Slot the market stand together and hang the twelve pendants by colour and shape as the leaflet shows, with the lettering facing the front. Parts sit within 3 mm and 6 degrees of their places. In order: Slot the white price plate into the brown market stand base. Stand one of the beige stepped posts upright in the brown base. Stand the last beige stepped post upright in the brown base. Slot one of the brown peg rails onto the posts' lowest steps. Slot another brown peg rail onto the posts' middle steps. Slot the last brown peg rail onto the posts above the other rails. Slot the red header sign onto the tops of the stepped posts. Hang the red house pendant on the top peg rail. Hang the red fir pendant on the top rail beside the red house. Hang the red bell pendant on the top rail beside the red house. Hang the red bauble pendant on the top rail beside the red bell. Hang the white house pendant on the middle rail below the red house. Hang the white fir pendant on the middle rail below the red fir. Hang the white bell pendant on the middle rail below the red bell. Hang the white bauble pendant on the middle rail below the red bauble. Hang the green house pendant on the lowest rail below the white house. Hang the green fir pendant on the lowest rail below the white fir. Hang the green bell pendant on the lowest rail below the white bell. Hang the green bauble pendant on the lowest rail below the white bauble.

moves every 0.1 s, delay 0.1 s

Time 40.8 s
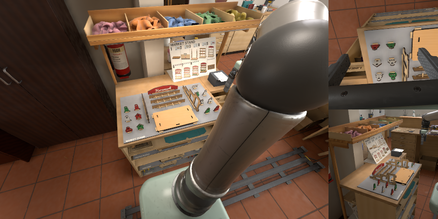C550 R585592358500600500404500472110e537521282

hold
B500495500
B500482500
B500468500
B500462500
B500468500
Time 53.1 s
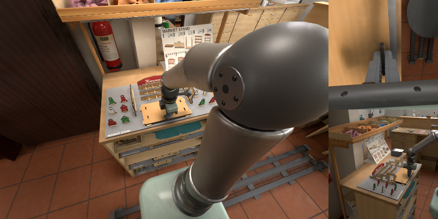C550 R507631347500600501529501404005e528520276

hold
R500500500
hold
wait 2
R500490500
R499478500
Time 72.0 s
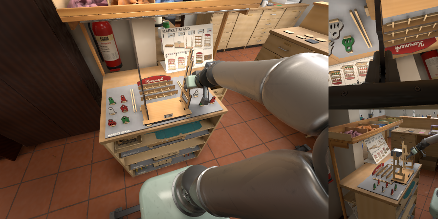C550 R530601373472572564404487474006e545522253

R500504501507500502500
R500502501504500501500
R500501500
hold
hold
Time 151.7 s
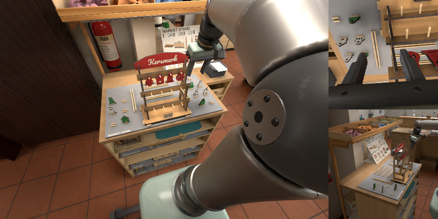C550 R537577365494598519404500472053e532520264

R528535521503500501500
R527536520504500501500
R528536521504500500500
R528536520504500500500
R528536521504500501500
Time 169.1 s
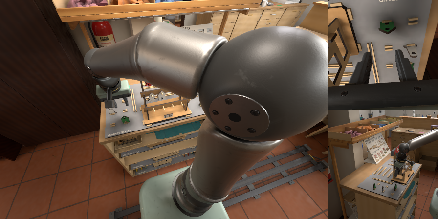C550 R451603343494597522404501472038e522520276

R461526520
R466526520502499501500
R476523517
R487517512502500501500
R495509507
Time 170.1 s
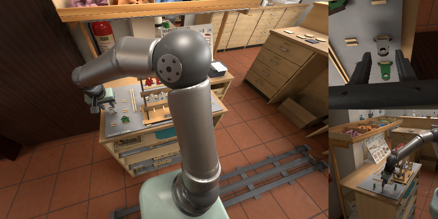C550 R429619353492596527404500472038e509528301

R499515505
R499518506
R499515504
R499508502
hold
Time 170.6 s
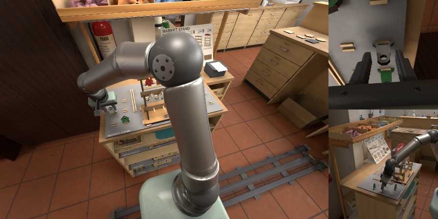C550 R429627355492596527404500472038e507530304

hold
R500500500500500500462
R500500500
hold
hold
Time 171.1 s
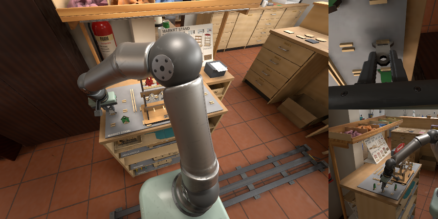C550 R429627356492596527404500472020e507531305

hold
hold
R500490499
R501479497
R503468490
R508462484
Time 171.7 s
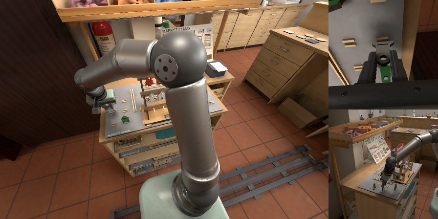C550 R429621354492596527404500472021e508529303

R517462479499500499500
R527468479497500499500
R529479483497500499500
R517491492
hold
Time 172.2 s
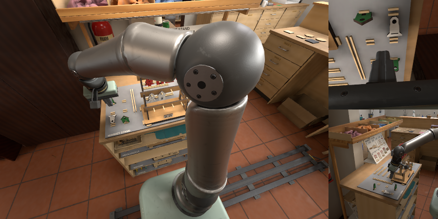C550 R440604345493597524404500471000e518522286

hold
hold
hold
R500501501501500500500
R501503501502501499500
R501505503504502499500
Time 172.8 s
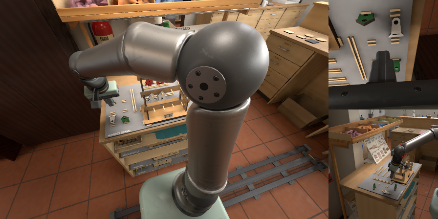C550 R441604345493597525404500472000e518522284

R501507504507503499500
R501508505509503498500e495500495
R500508505510503498500e493500494
R499509505511503500500e494500494
R498508505512502501500e495500493
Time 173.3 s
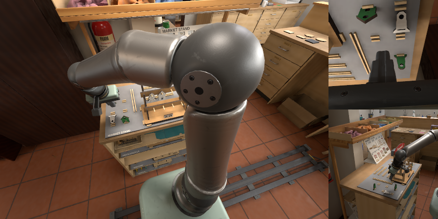C550 R441608347497593538403507477000e516522283

R496507503513501501500e495500493
R493507501513500502500e495499493
R492506500512498504500e495499492
R491505497510497505500e497499492
R490504495509497505500e497500493
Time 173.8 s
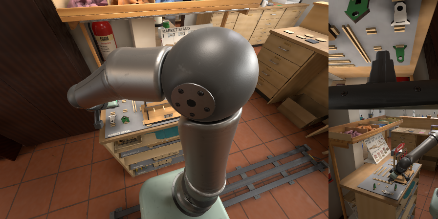C550 R438613349494581558402508479000e513522279

R490504494508496505500e497500493
R490504493506496505500e498500494
R492504493504496504500e499500495
R494504494503497503500e499500496
R496502495502498502500
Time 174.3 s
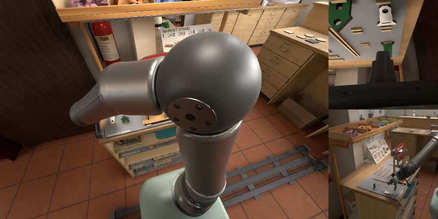C550 R433615345483572567404502473000e512522276

R498501497
hold
hold
hold
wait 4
R500507500500500500535
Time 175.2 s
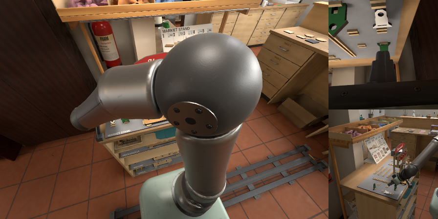C550 R432615344480571568404501472000e512522275

R500514500
R500519500
R500522500
R500520500
R500514500
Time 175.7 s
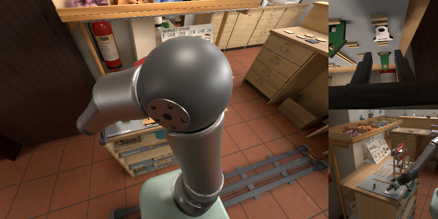C550 R432625344480571568404501472035e507523277

R500506500
hold
hold
R500508500
R500515500500499501500
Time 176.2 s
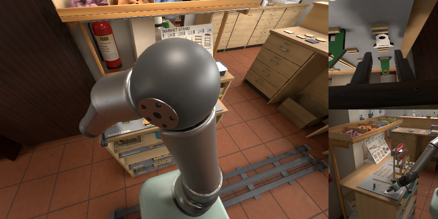C550 R432627344480570568404501472035e505524278

R500517500
R500513499
R499508499499500500500
hold
hold
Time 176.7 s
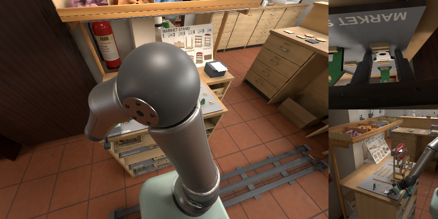C550 R432634344479571567404500471035e500526280

R500500500500500500465
hold
hold
hold
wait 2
R500489500
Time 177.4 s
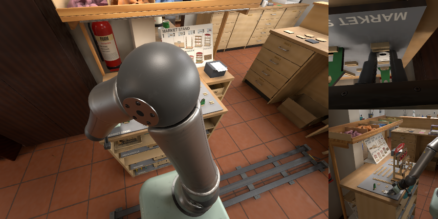C550 R432634344479571567404500471020e500526280

R500479500
R501474500496500499500
R501476499492500497500
R502485498487500496500
R501495496484500495500
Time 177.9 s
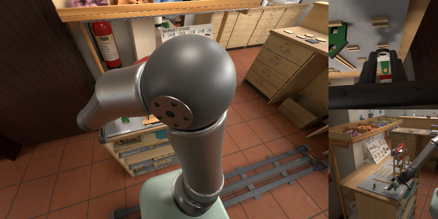C550 R432623343481577561404500471020e508523278

R501499496483500495500
R501500495483500495500
R501500496483500495500
R501499495483500495500
R501498495483500495500
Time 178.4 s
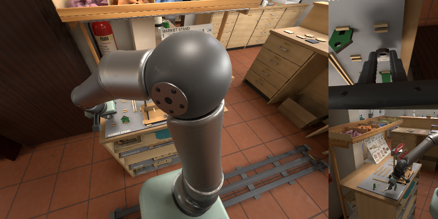C550 R433622341490594534404500471020e508523282

R501498495482500495500
R501499495482500495500
R501498495483500495500
R502497495483500495500
R502497495483500495500
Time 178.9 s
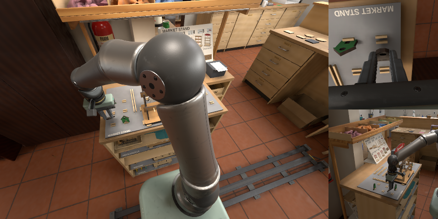C550 R434621338499600501404500471020e504526291

R501496495483500495500
R501496496483500495500
R502496496483500495500
R502496496483500495500
R501496496483500495500
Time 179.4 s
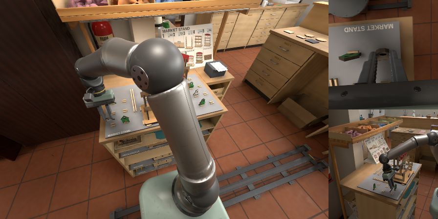C550 R434619335509595469404499471020e498532301

R501495496483500495500
R501495495483500495500
R502496495483500495500
R501501496483500495500
R501507497485500495500
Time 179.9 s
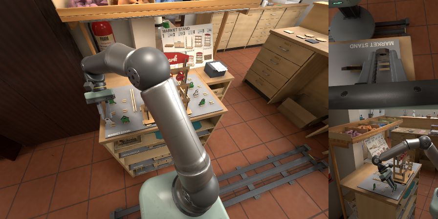C550 R435616333517579441404499472020e493540313

R501515498491500497500
R500517499497500499500
R500512500
R500504500500500500500
hold
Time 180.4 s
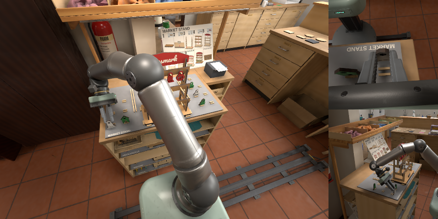C550 R435623332520571432404500472020e489547320

R500500500
R500501500
R500504500
R500507500
R500508500501500500500
R500507500
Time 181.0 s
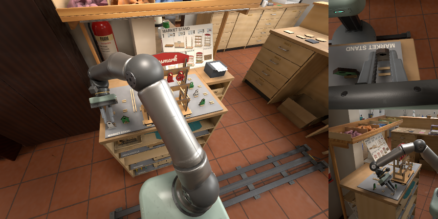C550 R435624332520571432404500472020e489548320

R500505500
R500503500
R500502500
R500501500500500500515
R500501500
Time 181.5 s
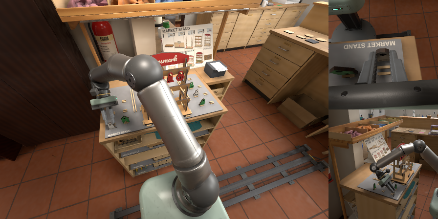C550 R435627332520571433404500472020e488548320

hold
hold
hold
hold
R499491504
R498482508500500500503
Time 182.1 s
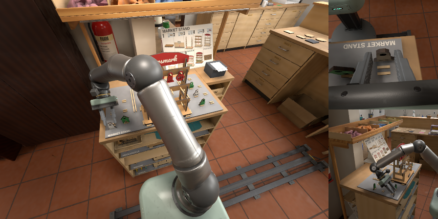C550 R435627332520571433404500472035e488548320

R499479505504500501500
R500482500509500502500
R501490497513500504500
R501499497515500505500
R501501496516500505500
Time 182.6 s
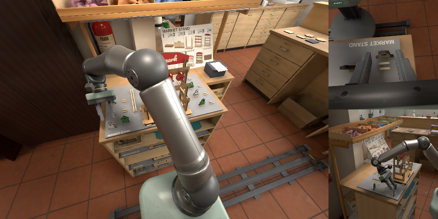C550 R435619334516581444404500472038e492542314

R501502496517500505500
R501502497517500505500
R501501497517500505500
R501500497517500504500
R501500497517500504500
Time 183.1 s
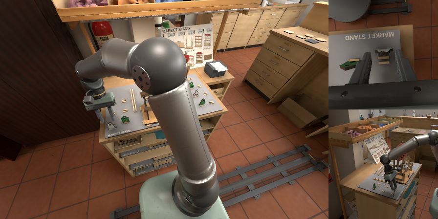C550 R436619332508596473404500472038e499531300

R500501497517500505500
R501500497517500505500
R501499497516500505500
R501499497516500505500
R501500497516500505500
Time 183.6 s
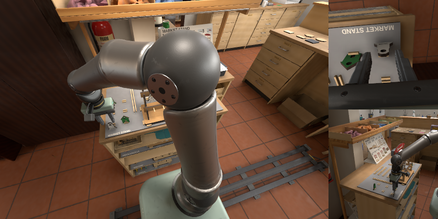C550 R436619330498600504404500472038e507525287

R501499497515500504500
R500499497511500503500
R500499498508500503500
hold
hold
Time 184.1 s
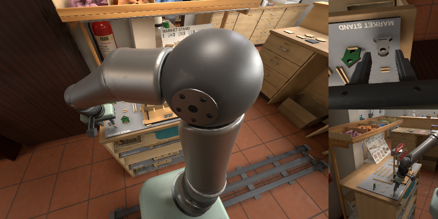C550 R436619329492596526404499472038e513522278

hold
hold
R499509503
R499517505501500499500
R499518505
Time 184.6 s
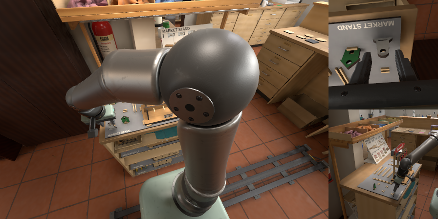C550 R436622330492596526404500472038e513522278

R499515504
R499509503
hold
hold
R500500500500500500462
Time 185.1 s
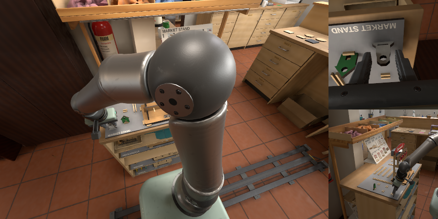C550 R436627331492596527404500472038e509523281

hold
hold
hold
hold
hold
R501489499
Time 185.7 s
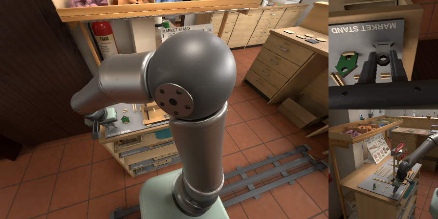C550 R436627331492596527404500472020e509523281

R502476498499500500500
R505464494498500500500
R510457491497500499500
R519456492497500499500
R528461498497500499500
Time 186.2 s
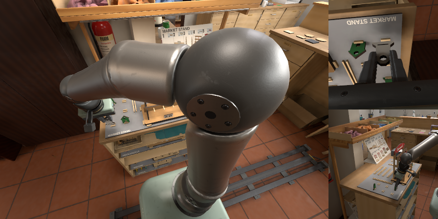C550 R439610328493597524404500472020e517521276

R538473506497500499500
R545484513497500499500
R549491517497501499500
R549493518498501499500
R549494518499500499500
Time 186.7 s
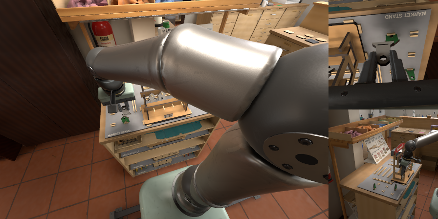C550 R462598334494598519404499472020e531520265

R549495517
R549497517500500499500
R550499516e515502490
R550499516501500500500
R550499515502500500500
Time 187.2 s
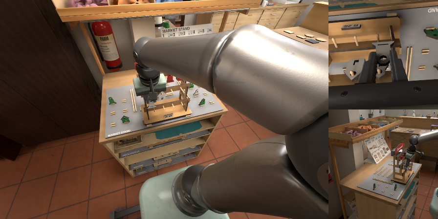C550 R490596343494598518404500471020e539521258

R548500516502501500500
R543500516503500500500
R529500514505500501500
R514500512506500501500
R504500507504500500500
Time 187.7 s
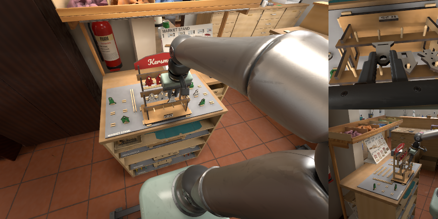C550 R511596351492597524404500472020e544522253

hold
R500499500
hold
R500500501
R498501505
R497501510
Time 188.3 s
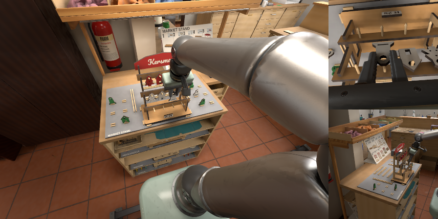C550 R512596353493596527404501472020e544522253

R497501512501500500500
R497500510
R498500507
R499500504
R499500502
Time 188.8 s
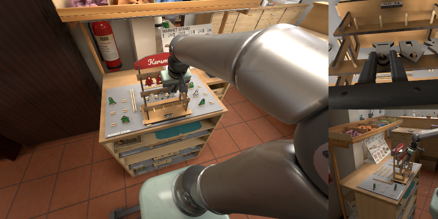C550 R510596358493596527404501472020e541521257

hold
hold
hold
R500500500500500500510
R500500500500500500508
